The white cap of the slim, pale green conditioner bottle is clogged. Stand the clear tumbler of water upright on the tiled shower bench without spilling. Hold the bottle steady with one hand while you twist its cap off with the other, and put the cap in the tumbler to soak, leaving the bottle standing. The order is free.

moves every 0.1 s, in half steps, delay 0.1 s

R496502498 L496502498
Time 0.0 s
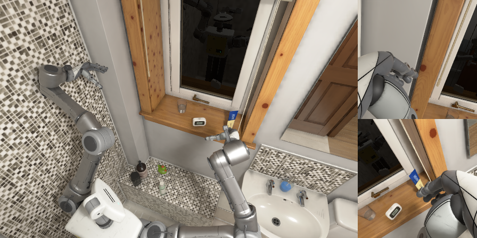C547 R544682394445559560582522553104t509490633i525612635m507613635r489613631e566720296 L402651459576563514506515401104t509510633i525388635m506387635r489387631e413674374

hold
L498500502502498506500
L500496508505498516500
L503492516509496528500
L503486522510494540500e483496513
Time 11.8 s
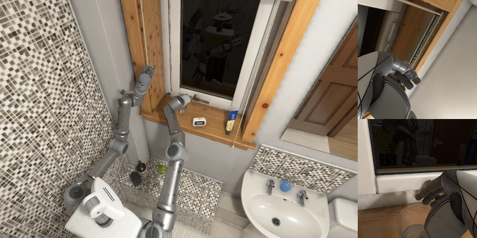C547 R504751522478585549579486560089t510499634i525604636m506604635r489604631e498729392 L456648457528430434462555426073t511493634i524404636m506404635r489404631e401772434

R494518490t502510500i500491499m500490500r500490500 L469592513480514491500
Rt502510501i500490500m500489500r500490500 L469590513480512493500e487572481
Rt501505500i500490500m500494500r500495500 L471588511482510495500e481564483
Rt500499500i500495500m500500499r500495500 L473586511482510495500e481562481
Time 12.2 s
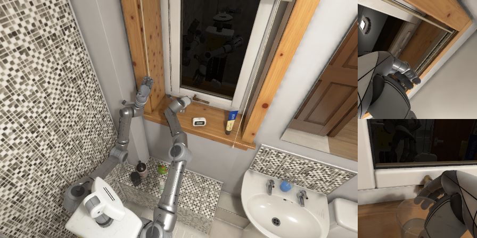C547 R504754522478584549579486560067t512509634i525592636m506592636r489592631e501729392 L450667461519420443458546421073t511493634i524404636m506404635r489404631e398791430

Rt501514499i500495500m500497499 L475584511482508495500
R500502490t502532496i499488499m500492499r500497500 L477576511484506497500
Rt504546490i498479497m500487498 L482564507486504499500
Rt504543490i498478497r500494499 L486546503492502500500
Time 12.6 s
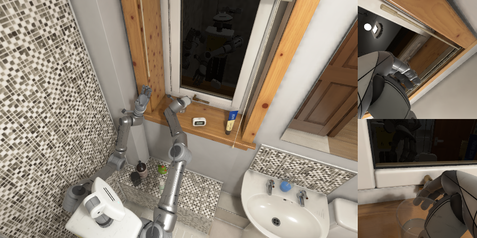C547 R504754522478585549579486560064t512511634i525590635m506592635r489589631e501729392 L445683464515413453455536418073t511493634i524404636m506404635r489404631e392806425

Rt504544489i498476496m500484498r500493499 L494524500496502500500
Rt504542490i499477497
Rt503538491i499480497m500486498r500495500
Rt502534494i499483498m500488498
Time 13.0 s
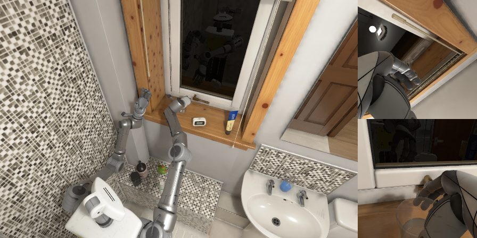C547 R504754522478585549579486560063t512511634i525589635m506591635r489587631e501729392 L444687465514411456454533418073t511493634i524404636m506404635r489404631e389811423

Rt502528496i498486499m500490499r500497500
Rt501524497i498489499m500491499
R501502488t501522497i499490499m500492499 L502500498
R501502486t501520498i499491500r501498500 L504500498
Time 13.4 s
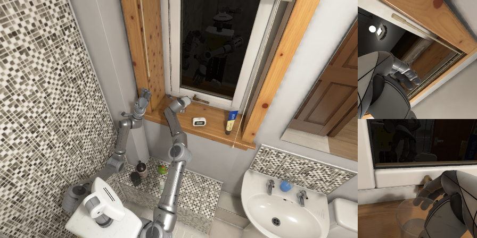C547 R504754522478585549579486560064t512510634i525589635m507591635r488587631e501729392 L444687465514411456454534418073t511493634i524404636m506404635r489404631e389811423

Rt501525497i499489499m500491499r501497500
Rt502530496i498486499m500490499
Rt502534494i498484498m500489498r500496500
Rt503535494i498483498
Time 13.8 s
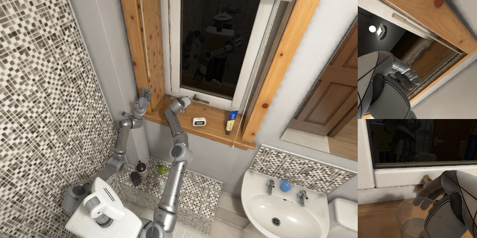C547 R504754521478584549579486560064t512510634i525589635m507591635r489587631e502728391 L444687465514411456454534418073t511493634i524404636m506404635r489404631e390811423

R498490490t502534494 L500518498498498500500
R498470490t502534494i498484498r500496499 L500546500496498502500
R493456476500498500500t502533494 L500572502492498504500
R480456447500492500500t502533495i499485499 L496586502490496506500
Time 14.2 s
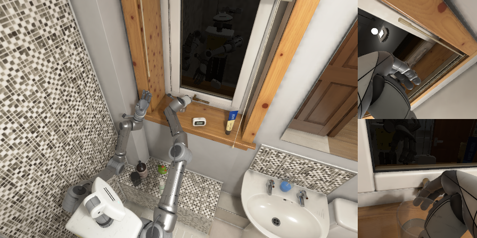C547 R504750521478584549579487560063t512510634i525588635m507591635r488587631e501728391 L444693466515410458455531416073t511493634i524404636m506404635r489404631e389814421

R474468419502488500500t502532495e585422440 L496592498488494505500
R471484397502484500500t502531495i499486499e591426428 L498596496486494505500
R465496388500482500500t502530496m499490499e581442426 L502600496486496507500
R461502388498480502500t502529496i498487499r501497500e571458429 L502602498484496507500
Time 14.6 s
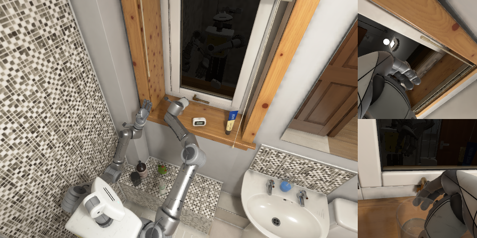C547 R498745505474584548573485566063t512510634i525588635m507591635r488587631e517714379 L444713467521407468457521412073t511493634i524404636m506404635r489404631e383826412

R459502392498480502500t502529496e563466433 L504604500484494507500
R459500392498480502500t502529496e555470434 L504604498484494507500
R459500392498480500500t502529496e547472436 L510604496484494509500
R459502390496480500500t502530496e541476438 L510602494483492511500
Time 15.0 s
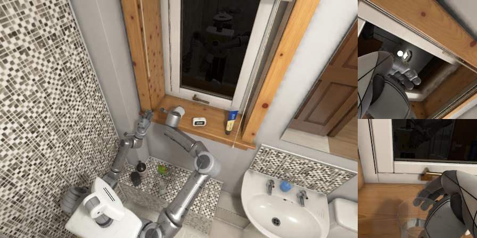C547 R489745483468584544564485575064t512510634i525588635m506591635r489587631e532707364 L445734467527406481460507409073t511493634i524404636m506404635r489404631e377837401

R459502390496480500500t502530496e539480438 L514602493481492511500
R461504392498480502500t502530496e535482439 L516604493481492511500
R463512394498480502500t502530495e535488441 L520604493481490511500
R467530396498478500500t502532494i499486498e536498446 L520604491481490513500
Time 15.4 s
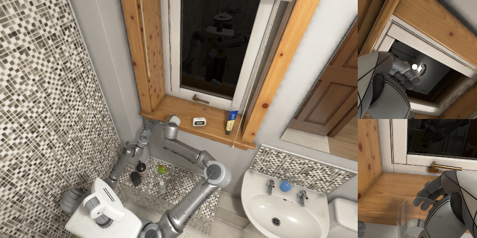C547 R481745461462584539554485583064t512510634i525588635m506591635r489587631e542704351 L449755467536407496466491406073t511493634i524404636m506404635r489404631e370844391

R476554409498480500500t502533494i499485498 L520602491481488515500
R487580425498482500500t502533494m500489498r500496500 L520602493481486515500e475508485
R498600448496484502500t502532495 L518602491481484515500e481508483
R509610468498486502500t502531495 L519600489481484517500e479506485
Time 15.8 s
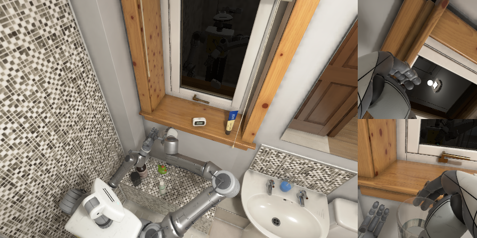C547 R477757444458584534543485589063t512510634i525588635m506591635r489587632e551709343 L453776466545411512477475406073t511493634i524404636m506404635r489404631e366849382

R515614481498488500500t502530495i499486499m500490498 L515596485481484519500e474504491
R515616485498490500500t501529496i499487499 L511594480481484521500
R515614485500492500500t501528496 L507594476483484521500
R515612485500492500500t501528496i499488499m500491499e524570499 L505592476485484523500
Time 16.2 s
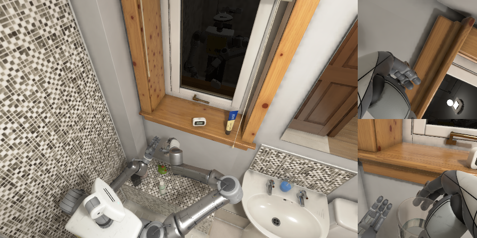C547 R480781440456584530536486592063t512510634i525588635m506591635r488587632e558724343 L457797463554421530493460409073t511493634i524404636m506404635r489404631e363852375

R517612485500490500500t501528496e520568497 L503592472485484525500
R517612487500490502500t501528496e518570495 L499590470485486525500
R519612489500492502500t501528496e516572493 L498590466485486527500
R517612487500492500500t501529496i498487499m500490498 L498590464487488527500
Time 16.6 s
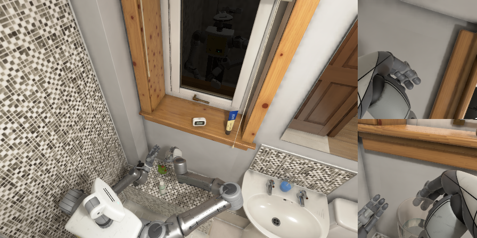C547 R484804437453584527530486595064t512510634i525589635m506591635r488587632e563742343 L458816458563436544511451414073t511493634i524404636m506404635r489404631e359854368

R517612487500492500500t501529496r501496499 L496588460489488530500
R517612487500492500500t501529496 L494588456489490532500
R517610489500492500500t501530496e505568486 L494588454489492532500
R517610487500492500500t501532495i499486499e503568482 L492588454491494532500
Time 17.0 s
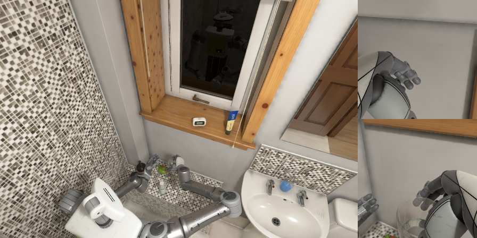C547 R488827435452585524524486596064t512510634i525588635m506591635r489587631e566761340 L457835450571456555529448420073t511493634i524404636m506404635r489404631e356855360

R517610489500492500500t502533495e499572482 L490590452493494534500
R517610489500492500500t502533494m500490498e495578478 L488588449495496534500
R519612487500492500500t502533494e491578478 L486590449495496534500
R517612487500492502500t501533494e487576477 L484588451496498534500
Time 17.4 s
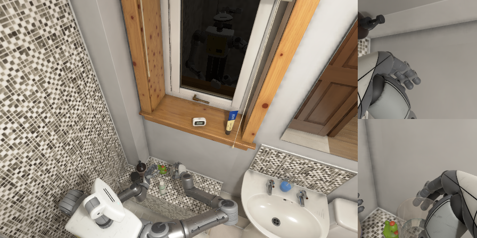C547 R491850432451585520517487598063t512510634i525588635m506591635r489587631e565779336 L456855440577477560545453424073t511493634i524404636m506404635r489404631e352856353

R517612489500492502500t501532495e483580473 L484590451498500534500
R517610489502492500500t501531495e477582471 L480590453498502534500
R519610487502494500500t501530495 L480590457501504532500
R519610489500494500500t501530496r501497500 L480590459503506532500
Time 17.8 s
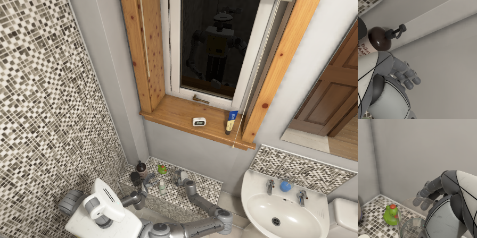C547 R495874430449584517511486598063t512510634i525588635m506591635r489587631e561799330 L453874430580498560555464424073t511493634i524404636m506404635r489404631e349857346

R517612489500492500500t501529496i499487499 L482590463503506532500
R517610489502492498500t501529496 L481590467503508530500
R517604489502494498500t501529496 L485590473505510530500
R514590491500496498500t501530496 L487590479505510528500
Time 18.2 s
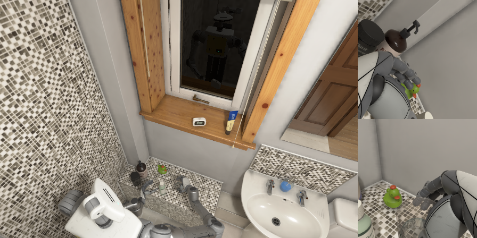C547 R499897427448584514505486599063t512510634i525588635m507591635r489587631e550819323 L449893423582515555557479421073t511493634i524404636m506404635r489404631e347856343

R510578492500496498500t501530496 L491588486505510528500
R510568494500496500500t501532495i498486499 L492586490507510526500
R510564494500496500500t502533494i498485498r500496499 L492576496507510524500
R510562496500496498500t502533494 L494564498505508520500
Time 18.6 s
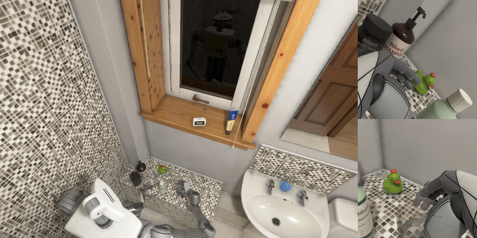C547 R501913426447584512502487599063t512510634i525588635m507591635r489587631e539831322 L447911420582528550554494416073t511493634i524404636m506404635r489404631e350857345

R506546496t502534494m500489498 L496544498501506514500
R502522498t502533494 L498522498
Rt502532494 L498508500500500502500
Rt501532495
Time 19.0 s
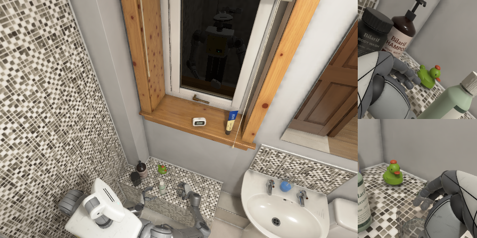C547 R502920425447584511500487599063t512510634i525588635m507591635r489587631e532836324 L447919420581534548551500414073t511493634i524404636m506404635r489404631e353857347

Rt501531495i499486499m500490499
Rt501530496i499487499
Rt501529496r501497500
R500500504t501529496i498488499
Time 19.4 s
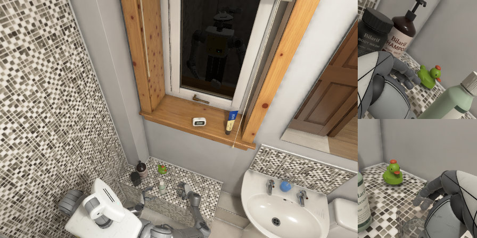C547 R502920425448584511500487599063t512510634i525588635m507591635r489587631e532836324 L447919420581534548551500414073t511493634i524404636m506404635r489404631e353857347

R502500508t501528496m500491498 L498504500
R500502508t501528496 L498506502
R500502504t501529496i499487499
Rt501531496m500490499
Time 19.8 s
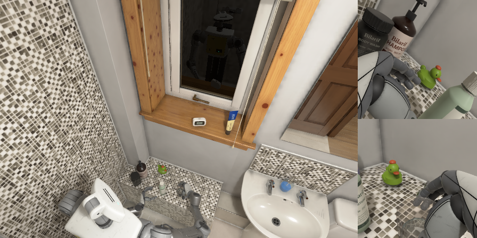C547 R502920426448584511500487599064t512510634i525588635m507591635r489587631e532836325 L447919420581534548551500414073t511493634i524404636m506404635r489404631e353857347

Rt501531495i499486499 L500502498
Rt502532495
R500506502t502533494i498485498m500489498 L508506504
R500516502502498500500t502533494 L525514515e521502521
